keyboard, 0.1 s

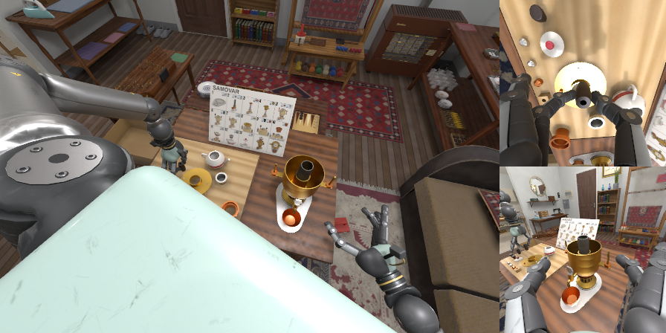R 282 561 172, -33 8 94, 94 -1 34, 103, tips 0 -61 145, 23 102 130, 0 60 147, -23 102 129. L -303 736 468, 1 100 1, 43 -1 90, 19, tips 0 20 144, 23 -83 143, 0 -17 146, -23 -89 140. Base. Head 35 58. Camera 871, 0 85 53, 100 0 0

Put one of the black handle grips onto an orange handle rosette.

L> d25 r10 s4 x15
